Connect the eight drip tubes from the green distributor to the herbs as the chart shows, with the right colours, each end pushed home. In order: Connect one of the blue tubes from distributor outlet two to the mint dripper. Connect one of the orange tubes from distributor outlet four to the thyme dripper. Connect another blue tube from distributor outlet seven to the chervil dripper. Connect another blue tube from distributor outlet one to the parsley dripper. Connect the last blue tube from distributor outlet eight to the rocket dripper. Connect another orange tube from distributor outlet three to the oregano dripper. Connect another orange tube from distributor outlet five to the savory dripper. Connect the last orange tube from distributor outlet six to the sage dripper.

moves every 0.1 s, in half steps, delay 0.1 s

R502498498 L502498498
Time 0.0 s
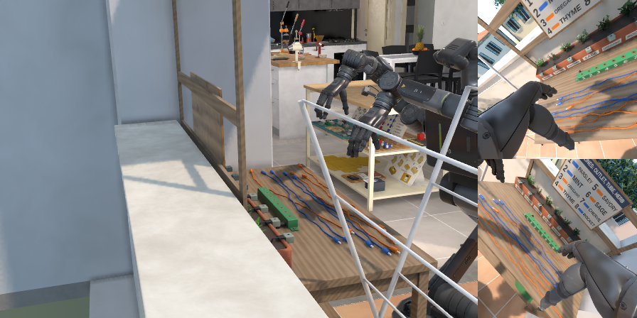C515 R585591736500600500415500447096t515488623i521606624m504606625r487607622l472604602e645560814 L594604650500600500585500553096t515512623i521394624m504394625r487393622l472396602e666570603

R504490499e489510507 L504490501e490518503
R506474501500500502500e474512511 L506474501500500502500e479540507
R504462501e468504512 L504462503e473550516
R502462500e469494508 L502462500e476548525
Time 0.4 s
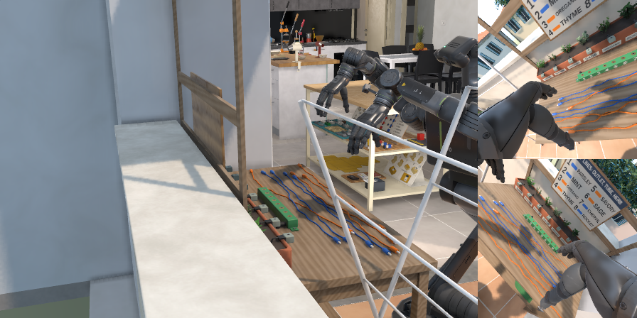C515 R586588736499600500415499447096t515488623i521606624m504606625r487607622l472604602e643562815 L594600650499600500585501553096t515512623i521394624m504394625r487393622l472396602e664574603

R500476498e473496504 L500478498e476556529
R501492496500500498500e480506501 L501496496500500498500e478556525
R501500496e488508498 Le486538516
hold
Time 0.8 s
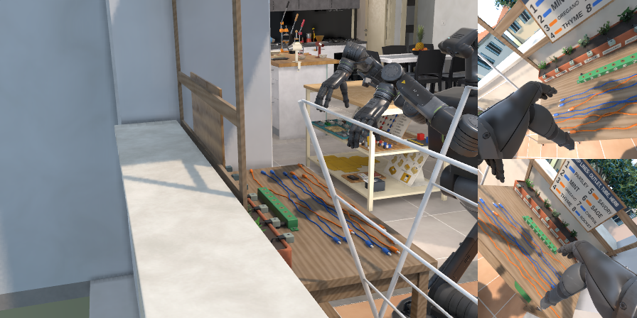C515 R585584736500600500415500447096t515488623i521606624m504606625r487607622l472604602e638561816 L594597650500600500585500553096t515512623i521394624m504394625r487393622l472396602e659585608

hold
hold
hold
R500498500 L502498498
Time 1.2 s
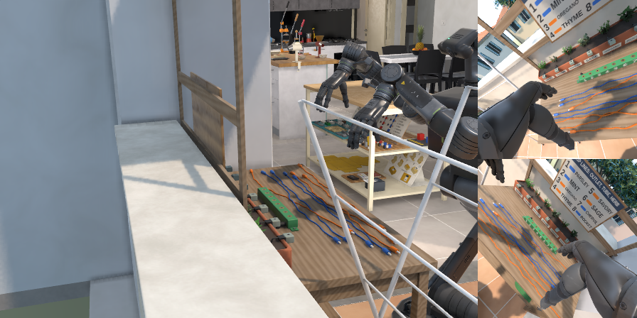C515 R585584736500600500415500447096t515488623i521606624m504606625r487607622l472604602e637561816 L594597650500600500585500553096t515512623i521394624m504394625r487393622l472396602e659586609

R493504505502502500500
R484514514502504500500
R475524523502506500500e484542510
R466536530502508500500e477556509
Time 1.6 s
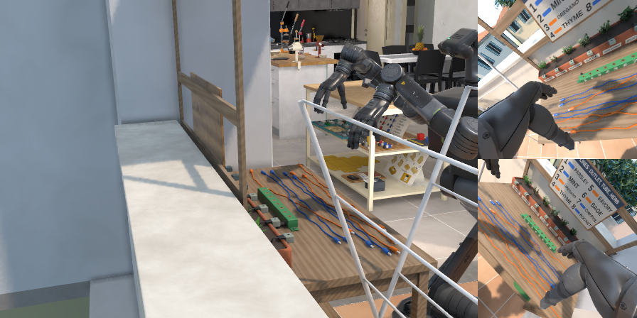C515 R583586738500600501414501448096t515488623i521606624m504606625r487607622l472604602e637562817 L594597650500600500585500553096t515512623i521394624m504394625r487393622l472396602e659586609

R457548530506508501500e471562506
R453560530508508499500e465570501
R450570523512508498500e456576494 L502498498
R450578513514508498500e450574483
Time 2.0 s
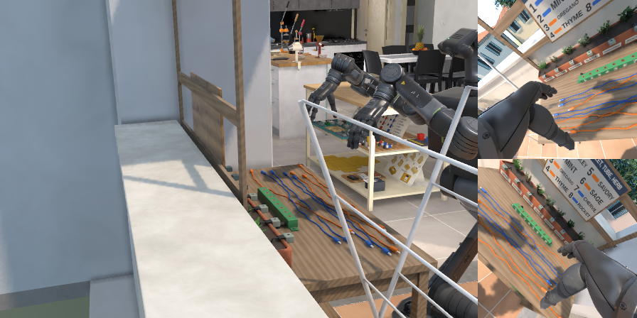C515 R574597745501600504412503453096t515488623i521606624m504606625r487607622l472604602e631575818 L594597650500600500585500553096t515512623i521394624m504394625r487393622l472396602e659586609

R450584499518506500500e441574474
R452584483522502501500e436578463
R454582467526498504500e432572450
R458570454529494508500e430560436
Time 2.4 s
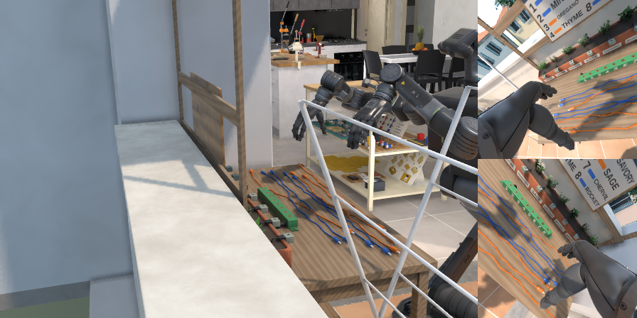C515 R563615744503599517410510457096t515488623i521606624m504606625r487607622l472604602e620591813 L594597650500600500585500553096t515512623i521394624m504394625r487393622l472396602e659586609

R464560440533492513500e430550426
R469544431534490515500e432536420
R476528424534490519500e437524417
R480512423533488523500e443514415
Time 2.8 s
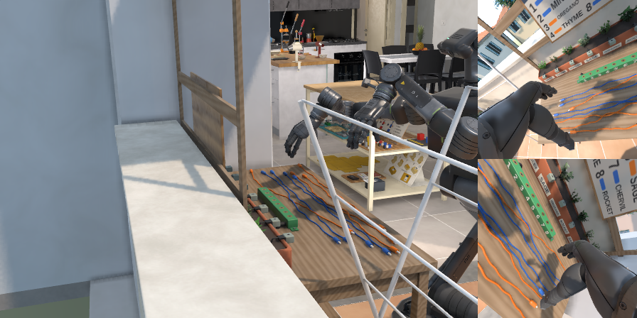C515 R555626733493592539412513454096t515488623i521606624m504606625r487607622l472604602e605601798 L594597650500600500585500553096t515512623i521394624m504394625r487393622l472396602e659586609

R484500423531488526500e451504416
R488490428528490528500e458496422
R493482432524490528500e466490429
R498478443521492525500e474488440
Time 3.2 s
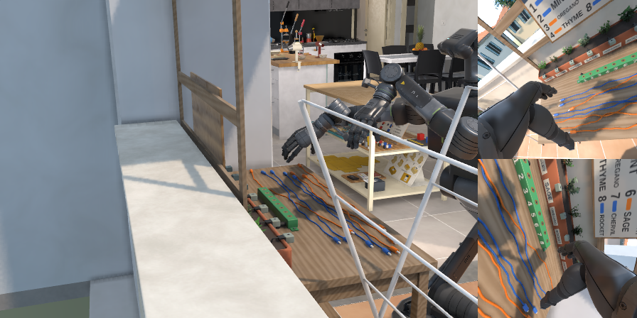C515 R550626718474579556414507450096t515488623i521606624m504606625r487607622l472604602e595603781 L594597650500600500585500553096t515512623i521394624m504394625r487393622l472396602e659586609

R500476454517494523500e481488451
R503480466512496518500e487490464
R503486478507496511500e493492477
R503492490503498505500
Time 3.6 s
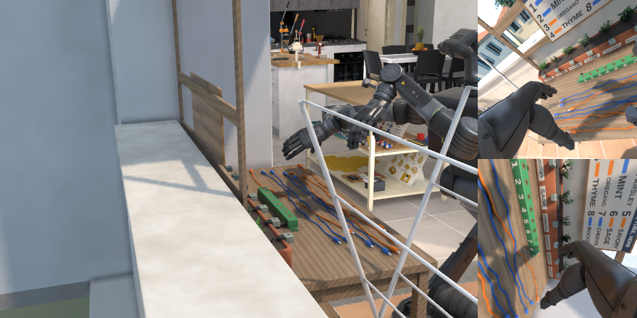C515 R549622710461568563415500447096t515488623i521606624m504606625r487607622l472604602e590600770 L594597650500600500585500553096t515512623i521394624m504394625r487393622l472396602e659586609

R503496496
hold
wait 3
R504496501
R506494501
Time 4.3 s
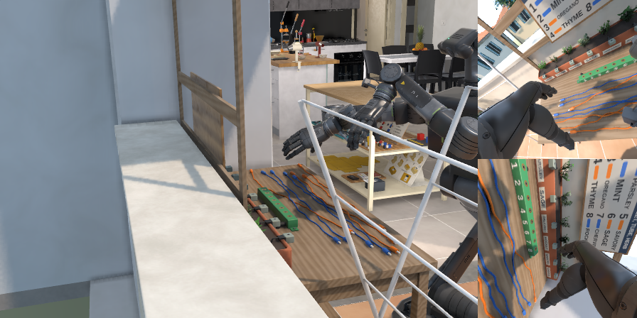C515 R549621709460567563415500447096t515488623i521606624m504606625r487607622l472604602e590600769 L594597650500600500585500553096t515512623i521394624m504394625r487393622l472396602e659586609

hold
hold
hold
B500499499
B504494490
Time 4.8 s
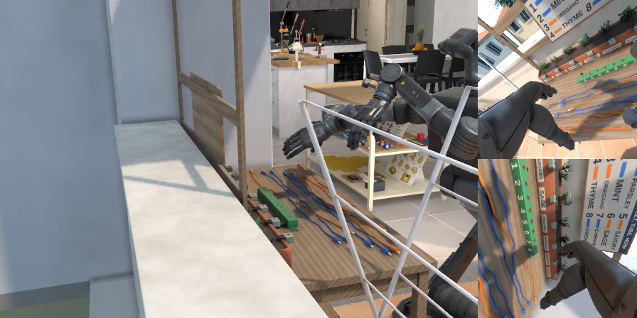C515 R550621709460567563415500447096t515488623i521606624m504606625r487607622l472604602e590600769 L594597650500600500585500553096t515512623i521394624m504394625r487393622l472396602e659586609

B511483474
R498500502 B519471455
B524462441
B527457434
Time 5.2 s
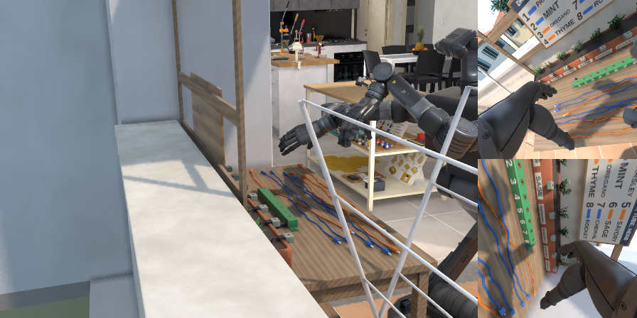C515 R545620721464566566412500452096t515488623i521606624m504606625r487607622l472604602e588600779 L586596659500600501588500548096t515512623i521394624m504394625r487393622l472396602e646586615

B527457434
B524462442
B518471455
B510483473
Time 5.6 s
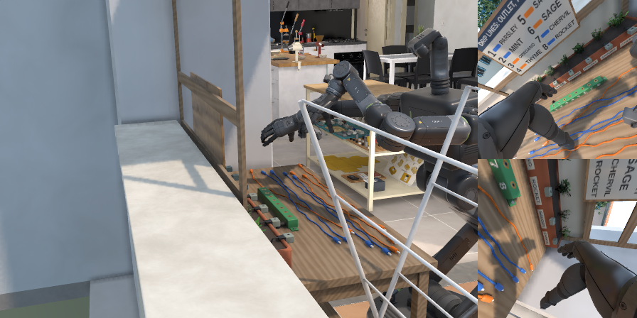C515 R531622762478567571405501469096t515488623i521606624m504606625r487607622l472604602e586600809 L559597694501600500595499531096t515512623i521394624m504394625r487393622l472396602e613586637

hold
hold
hold
hold
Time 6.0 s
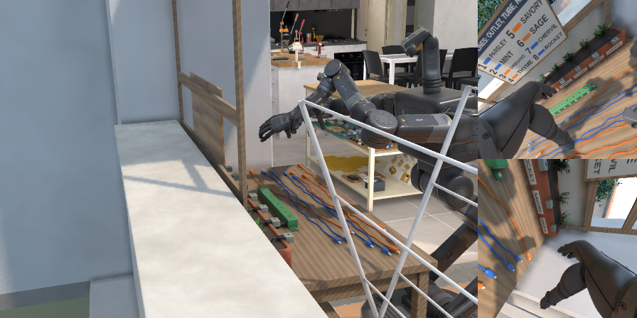C515 R531621772480567572404500474096t515488623i521606624m504606625r487607622l472604602e586600817 L556597702500600500597500526096t515512623i521394624m504394625r487393622l472396602e605586643

hold
hold
hold
hold
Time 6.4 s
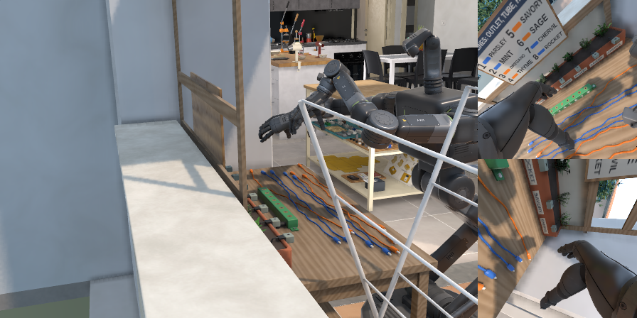C515 R530621772481567572403500474096t515488623i521606624m504606625r487607622l472604602e586600817 L555597703500600500597500526096t515512623i521394624m504394625r487393622l472396602e605586644

hold
hold
E501501
E517506
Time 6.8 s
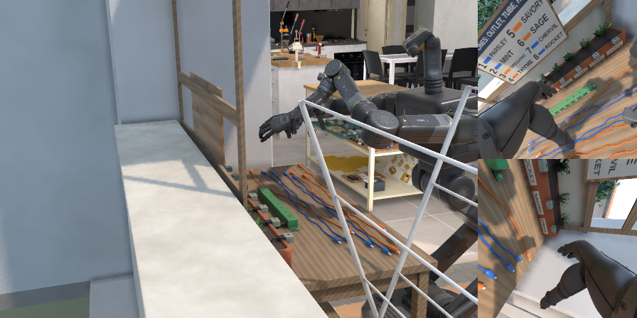C515 R530621771481567572404500474096t515488623i521606624m504606625r487607622l472604602e586600817 L556597702500600500597500526096t515512623i521394624m504394625r487393622l472396602e605586644

E545517
E574528
E589534
E582531
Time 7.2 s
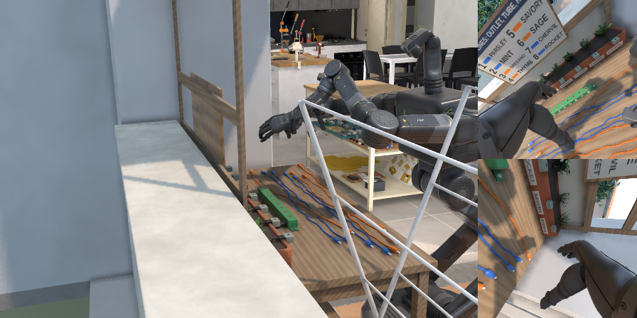C515 R530621772481567572404500474096t515488623i521606624m504606625r487607622l472604602e586600817 L555597702500600500597500526096t515512623i521394624m504394625r487393622l472396602e605586644

E555521
hold
hold
hold
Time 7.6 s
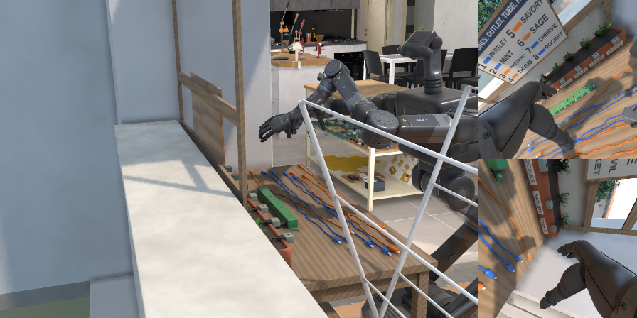C515 R530621772481567572404500474096t515488623i521606624m504606625r487607622l472604602e586600817 L555597702500600500597500526096t515512623i521394624m504394625r487393622l472396602e605586644

hold
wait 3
Li499500500m500508500r500502501
Li497500500m500530494r500525500l501510505
Li495500500m501552474r501555484l504540505
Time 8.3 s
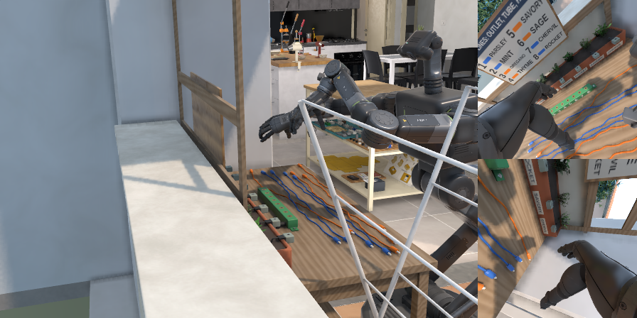C515 R530621772481567572404500474096t515488623i521606624m504606625r487607622l472604602e586600817 L555597702500600500597500526096t515512623i520394624m504400625r488396622l472396602e605586644

Lm502549454r502558458l507561483
Li497500500m502527459r502535448l506549456
Lm501508477r501510464l503521458
Ll500503478
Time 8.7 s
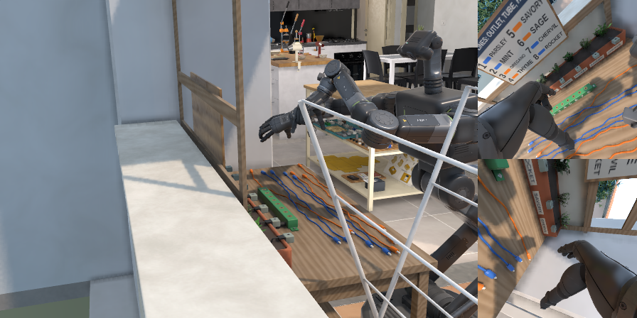C515 R530621772481567572404500474096t515488623i521606624m504606625r487607622l472604602e586600817 L555597702500600500597500526072t515512623i515395624m506456578r490460574l479462574e605586644

Ll500499492
hold
Ri499500500m500491500r500498500 Ll500499497
Ri497500500m500470494r500475500l501490505
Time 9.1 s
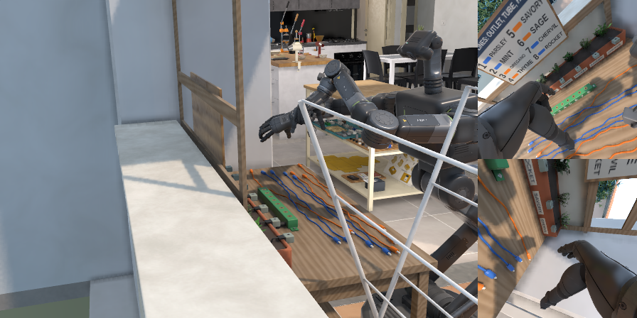C515 R530621772481567572404500474096t515488623i521606624m504606625r487607622l472604602e586600817 L555597702500600500597500526072t515512623i515395624m506456575r490460567l479461561e605586644

Ri495500500m501448474r501445484l504460505
Rm502451454r502443458l507439483 Ll501500500
Ri497500500m502473459r502465448l506451456
Rr501490464l503479458
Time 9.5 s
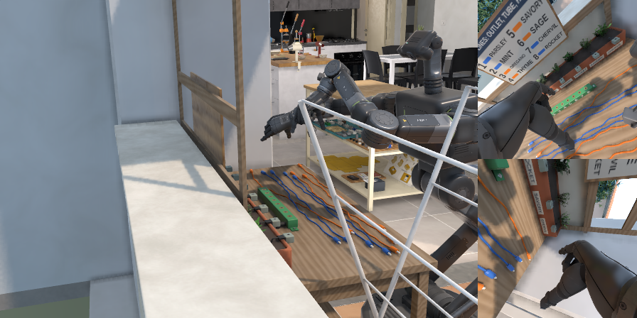C515 R530621772481567572404500474072t515488623i516604624m505547588r489544591l477548596e586600817 L555597702500600500597500526072t515512623i515395624m506456575r490460567l479461560e605586644

Rm500499493r501499486l500497478
Rl500501492
Rt500503501i500493502r500500499l500501496 L503498497t500497501i500508502
R500502500500498500500t500508501i500487501 L504504486496500499500t500491501i500513501e503488488
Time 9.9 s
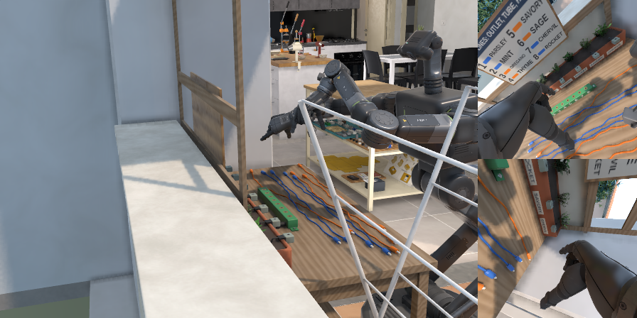C515 R530621772481567572404500474071t515488623i515605624m506544575r490540567l479539561e586600817 L555597702500600500597500526071t515512623i515395624m506456575r490460567l479461560e605586644

R499506504500496500500t500511501i500485498 L505510472490500497500t500489501i500515497e509478475
R496510507500496500500t500512500i500490494 L508518455485500496500t500489500i500510494e517464459
R493514511500494500500t500510496i500496496 L510524439481500495500t500491497i500504496e525460447
R491522512500494500500t500508499i500494498m500500499l501500499 L512536418479500494500t500495498e532460436
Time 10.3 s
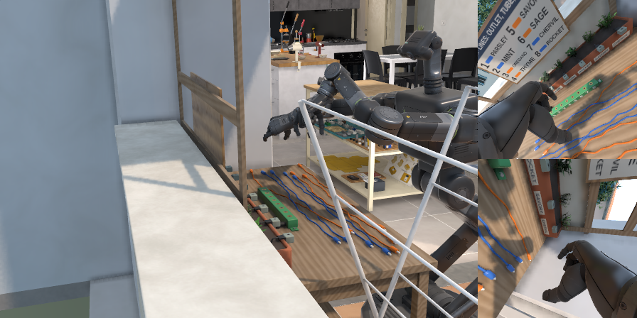C515 R529623773479567571404500471049t515502624i515587621m506544575r490540566l478539560e587600818 L556600696502600492597500526049t515499624i515413621m506456575r490460567l479461560e607582639

R488526513500492500500t500514501i501486498m501500497r500500497l501500497 L511542406479500494500t500496497e540458430
R488528515499492502500t500499499i500501500m501500500r501500500l501500500 L513544400479500494500t500496502i500505500m500500499r500500499l500500499e546454432
R488528515499492502500t500501499i500502500r500500501 L515544400479500494500t500501501i500500499m500500499l500501500e543468439
R489528516500494500500t500506500i500497500m500500498r500500499l500500499 L514544402479500494500t500500499i500499500m501500500l501500500e538492444
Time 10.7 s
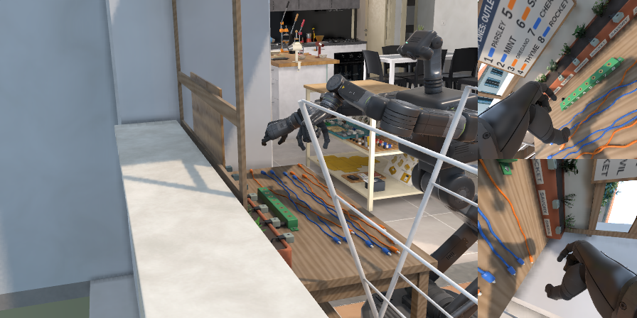C515 R526629776475567570406500466038t516510623i515582620m507544574r490540565l479539559e590602822 L558609676506597477597500526042t515493623i515416620m506456574r490460566l479461559e615573625

R488526515500494500500t500498497i500504500m499500500r499500500l499500500 L512544402481500495500t500496500i500503500m500500499r500500499l500500499
R488528515500492500500t500499500i500501500 L511546399479500494500t500491500i501509500m500500497r500500497l501500497
R488528515499492502500t500503500i500496499m500500498r500501498l500501498 L513544400479500494500t500491500i501509499l501500497
R488528515499494502500t500496499i500503500m500500501r500500501l501500500 L514546402479500494500m500500497r500500497
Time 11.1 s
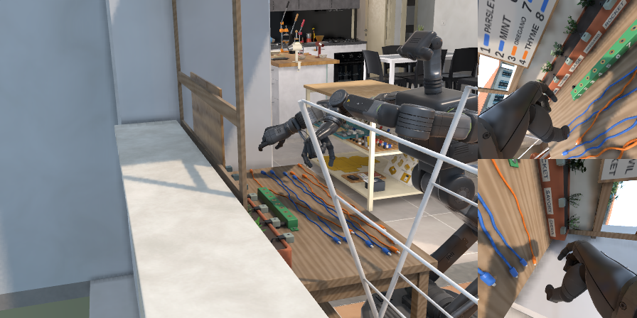C515 R523635779472567569408500462038t515510622i515583620m506544574r490540565l478539559e593604825 L561618655510592463597500526034t515488623i516421620m506456572r490460564l479461557e622574614

R488528515500494500500t498496497 L515546400479500494500t500498500i500501500m500500497r500500497l501500497e536514460
R488528513500492500500 L512548402479500494500t497509497i499490501m500500504r500500502l500500502
R490530514500492500500l500500501 L512550404479500494500r500500502l500500502
R492532514500494500500 L513560408479500494500t499507497
